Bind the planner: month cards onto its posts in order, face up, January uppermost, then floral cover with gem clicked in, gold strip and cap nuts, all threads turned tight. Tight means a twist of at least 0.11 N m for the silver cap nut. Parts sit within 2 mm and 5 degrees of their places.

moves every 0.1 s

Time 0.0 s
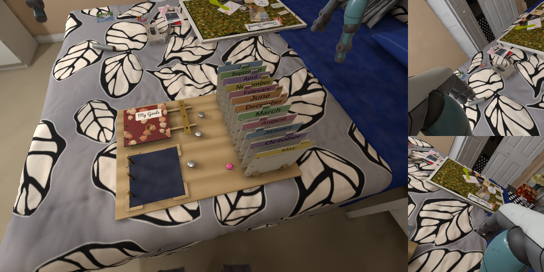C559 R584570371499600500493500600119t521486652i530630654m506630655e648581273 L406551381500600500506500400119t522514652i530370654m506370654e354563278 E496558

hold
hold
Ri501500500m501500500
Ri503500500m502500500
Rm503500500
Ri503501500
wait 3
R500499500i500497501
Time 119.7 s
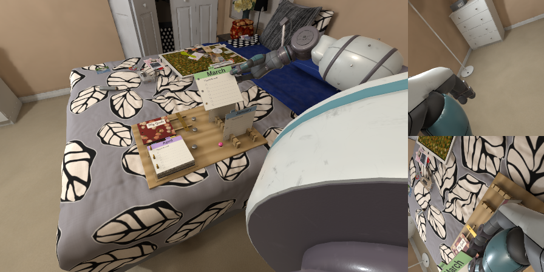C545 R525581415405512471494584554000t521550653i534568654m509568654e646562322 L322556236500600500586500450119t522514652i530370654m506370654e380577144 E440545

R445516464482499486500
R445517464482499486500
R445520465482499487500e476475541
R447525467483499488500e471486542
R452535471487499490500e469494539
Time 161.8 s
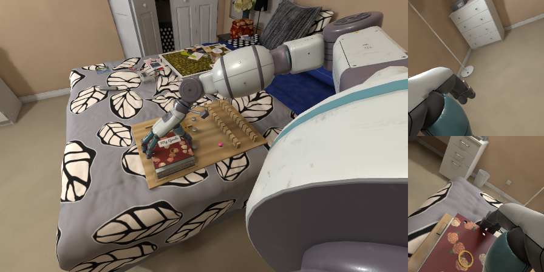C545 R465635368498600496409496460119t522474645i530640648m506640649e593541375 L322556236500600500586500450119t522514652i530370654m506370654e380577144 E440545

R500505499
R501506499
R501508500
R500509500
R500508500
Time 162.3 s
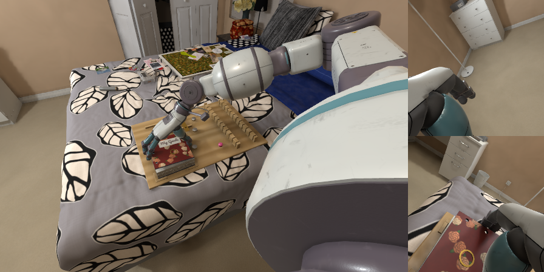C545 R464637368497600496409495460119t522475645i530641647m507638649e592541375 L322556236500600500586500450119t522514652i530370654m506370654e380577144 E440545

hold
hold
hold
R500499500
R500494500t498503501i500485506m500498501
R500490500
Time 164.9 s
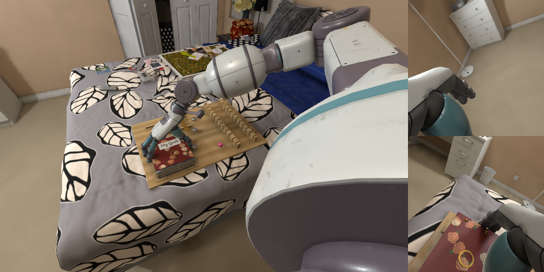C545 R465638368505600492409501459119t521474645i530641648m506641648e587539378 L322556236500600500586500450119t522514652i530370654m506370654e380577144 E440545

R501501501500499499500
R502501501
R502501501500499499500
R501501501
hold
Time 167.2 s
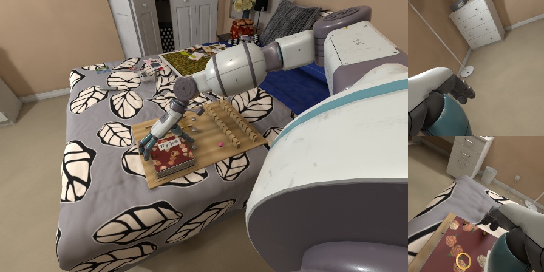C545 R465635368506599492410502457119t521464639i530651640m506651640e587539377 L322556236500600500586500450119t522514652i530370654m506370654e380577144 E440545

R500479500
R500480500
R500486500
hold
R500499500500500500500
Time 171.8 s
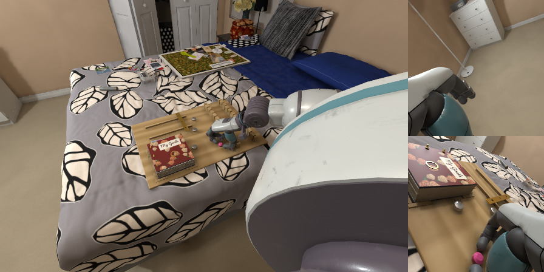C545 R517649386499600500418499557012t524534633i526581635m509554593e641565328 L322556236500600500586500450119t522514652i530370654m506370654e380577144 E440545

Ri500496501
Ri500496501
Rt500501500i500496501
Rt500502500i501496501
Rt500503500i501495500
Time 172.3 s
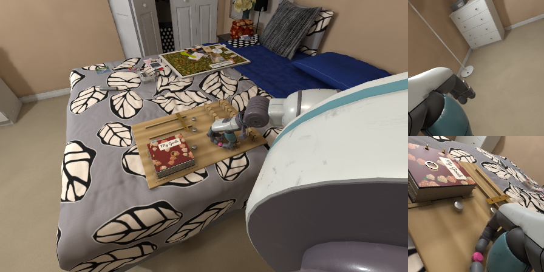C545 R517649386498600500418498557007t524537634i527576635m509554593e641565328 L322556236500600500586500450119t522514652i530370654m506370654e380577144 E440545

Rt500499500i500499500
Rt500501499i500499499m500500499
Rt500503498i500497498m500499496
Rt501505497
Rt501506498i501495499m500500496
R500500500m500500496
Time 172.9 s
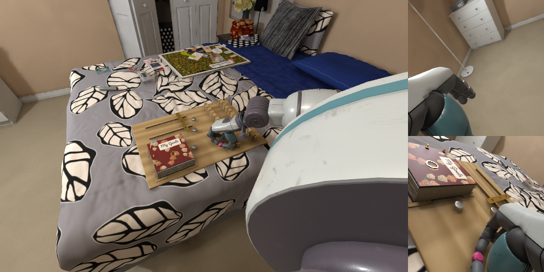C545 R517649386499600500418499557005t524538632i527575634m509554589e641565328 L322556236500600500586500450119t522514652i530370654m506370654e380577144 E440545

R500495500m500500496
R500489500m500500496
R499480499500498500500t500503499i500496498m500500496e501491501
R497474498500496500500t500502500i500498499m500500496e502485503
R491465496500493500500m500501498
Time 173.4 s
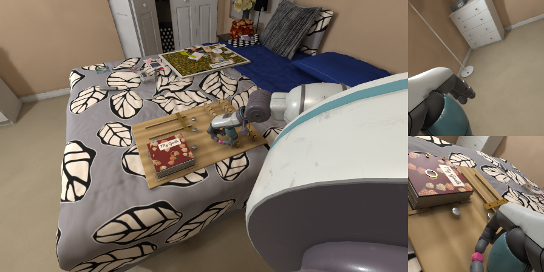C545 R517644385499600500417499556005t524538633i527574635m509554583e642561328 L322556236500600500586500450119t522514652i530370654m506370654e380577144 E440545

R483458493500488499500
R468464487500480499500m500501501
R453480480500471500500t501503499i501497499
R442493476500466500500t501504498
R439498475499464500500i501496498m500500498
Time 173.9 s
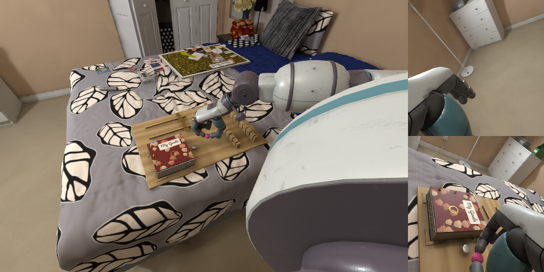C545 R502628379499600501403499525006t524538633i527574635m509555582e632553343 L322556236499600500586500450119t522514652i530370654m506370654e380577144 E440545

R440500475499465500500t500505498m500501497
R442500475499466500500i500495498
R450505479500471500500
R461510484500477500500t501506498i501494498m500500499
R475515489499484500500
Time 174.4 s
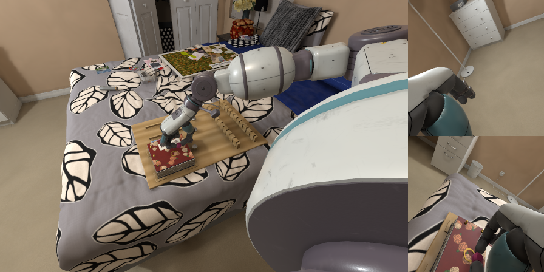C545 R473630366500600501406500466006t524538633i527574635m509556579e604544369 L322556236500600500586500450119t522514652i530370654m506370654e380577144 E440545

R485515493499490501500
R493512497
Ri500495498
R500501500500500500500t501504499i500497499
Rt501503499i500498499m500500502
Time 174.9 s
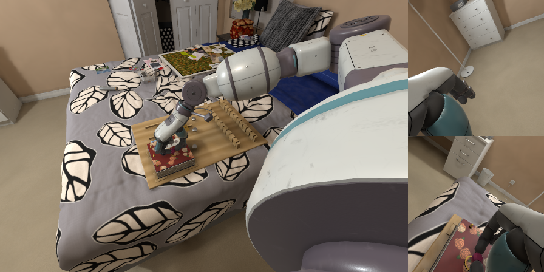C545 R468634365499600500410499457006t524538633i527574635m509556579e596542373 L322556236500600500586500450119t522514652i530370654m506370654e380577144 E440545

Rm500499503
R501501500m500499503
R502504500m500499503
R502506499
R501506499
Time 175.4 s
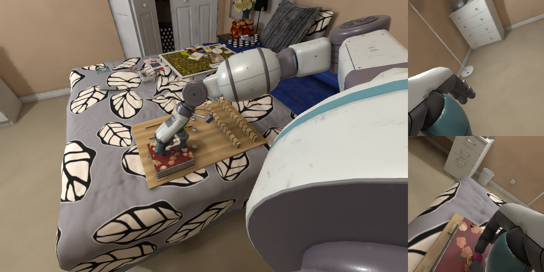C545 R469636364499600500410499457006t525538633i527574635m509554583e596542373 L322556236500600500586500450119t522514652i530370654m506370654e380577144 E440545

R500505500
R500504500t500503499
R500503500t500501500i500499500
Rt500499500i500501500
hold
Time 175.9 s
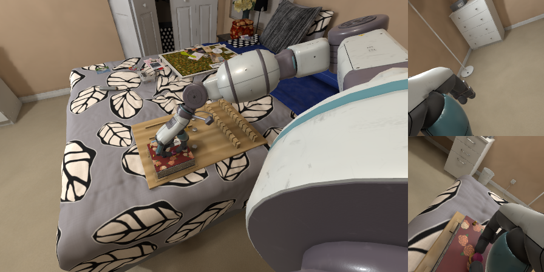C545 R469637364499600500410499457006t525538633i527575636m509554583e596542373 L322556236500600500586500450119t522514652i530370654m506370654e380577144 E440545

Ri500501500
Rt500498500i500501500
Rt500497500i499502500
Rt500495500i499505500
Rt500497500m500500502
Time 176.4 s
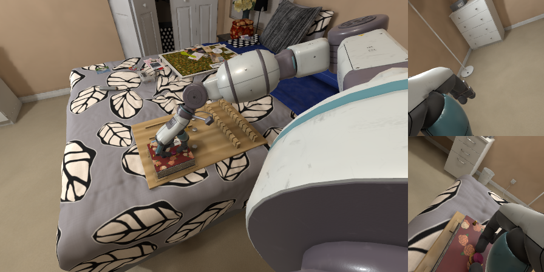C545 R469637364499600500410499457010t524535633i526577636m509554583e596542373 L322556236500600500586500450119t522514652i530370654m506370654e380577144 E440545

Rt500500501m500500505
Rt500502500m500500507
Rm500500506
Rm500500504
hold
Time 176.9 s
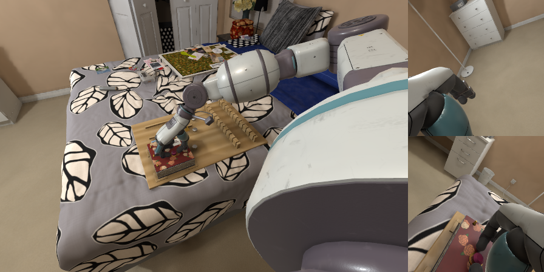C545 R469637364499600500410499457012t524535633i526581636m509554591e596542373 L322556236500600500586500450119t522514652i530370654m506370654e380577144 E440545

Rm500500502
hold
R500496500
R500492500
R500488500
R500488500
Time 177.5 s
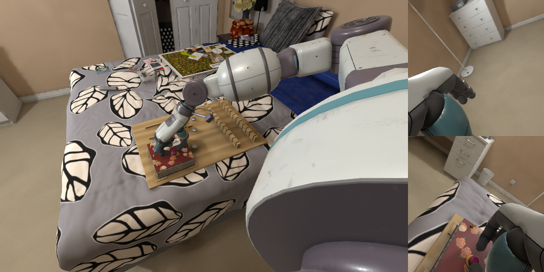C545 R469634364499600500410499457012t524535633i526581636m509554593e597542373 L322556236500600500586500450119t522514652i530370654m506370654e380577144 E440545

R500492500
hold
R500499501
Rt500502500i501497500
Rt500504500i501495500
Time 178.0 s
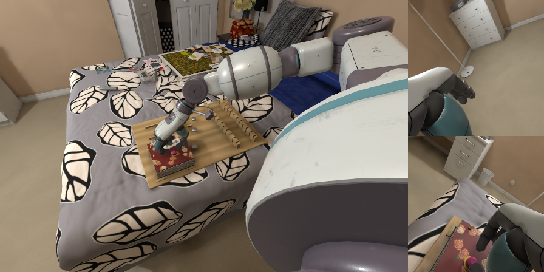C545 R469632364499600500410499457011t524535633i526580636m509554593e598542372 L322556236500600500586500450119t522514652i530370654m506370654e380577144 E440545

Rt500504500i501495500
Rt500503500i501495500
Rt500502500i501495500
Rt500502500i500495500
Rt500503500i500495500
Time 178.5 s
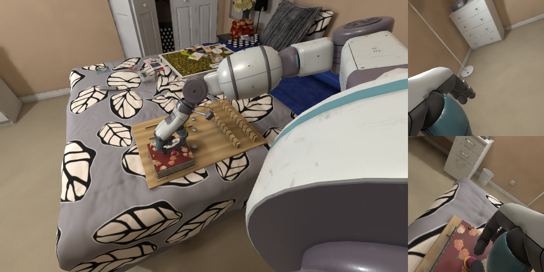C545 R469632364499600500410499457002t524540633i527571636m509554593e598542372 L322556236500600500586500450119t522514652i530370654m506370654e380577144 E440545

Rt500504500i500495500
Rt500504500i501495500
Rt500504500
Rt499504500
Rt500504500i500499500
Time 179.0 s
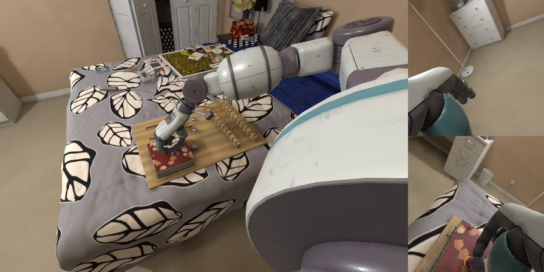C545 R469632364499600500410499457000t524546633i528566636m509554593e598542372 L322556236500600500586500450119t522514652i530370654m506370654e380577144 E440545

Rt500505500
Rt500505500
Rt500501499i500498499
Rt500501498i500497498m500500497
Rm500499496
R500501500
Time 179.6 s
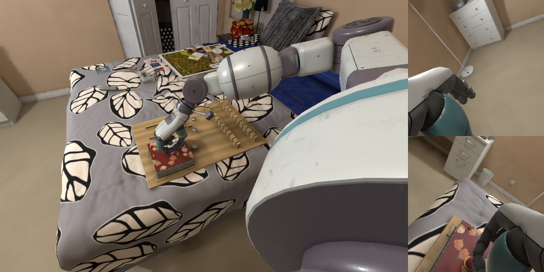C545 R469632364499600500410499457000t524548633i528565635m509554591e598542372 L322556236500600500586500450119t522514652i530370654m506370654e380577144 E440545

R500504500m500500496
R500507500
R500508500m500501497
R500508500
R500508499
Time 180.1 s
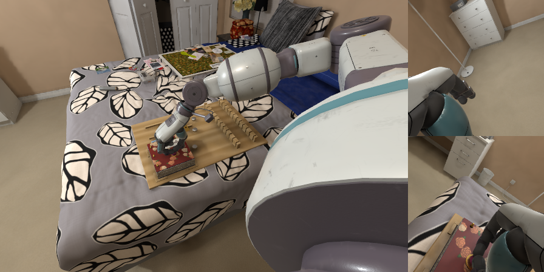C545 R469635365499600500410499457000t524548633i528564634m509554586e597542373 L322556236500600500586500450119t522514652i530370654m506370654e380577144 E440545

R501509500
R501512500t501505499i501496499m500500499
R501514500t501507498i501494498m500500497
R501515500m500500496
R502515500m500500496
